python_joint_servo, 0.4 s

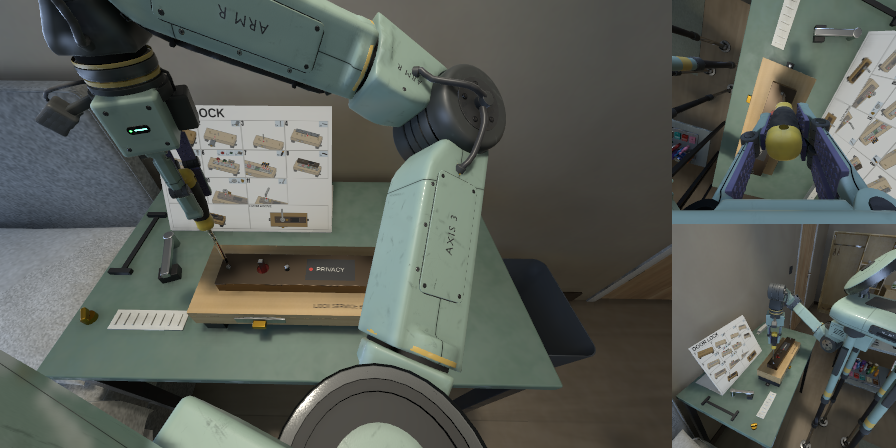R joints 1 112 -55 109 -55 112 -10, 407 316 287, 0 0 -100, 75 66 0, 31. Torso joints 606. Base. Head 22 48. Camera 229 29 534, 62 25 -74, 37 -93 0
arm.servo_j([0.025, 1.960, -0.967, 1.901, -0.968, 1.951, -0.176])
arm.gripper.move(0.031)
torso.move(0.606)
base.move(0.000, 0.000, 0.000)
head.move(0.383, 0.839)

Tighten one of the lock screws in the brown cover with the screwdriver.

arm.servo_j([0.017, 1.953, -0.963, 1.901, -0.968, 1.955, -1.089])
arm.gripper.move(0.000)
head.move(0.380, 0.838)
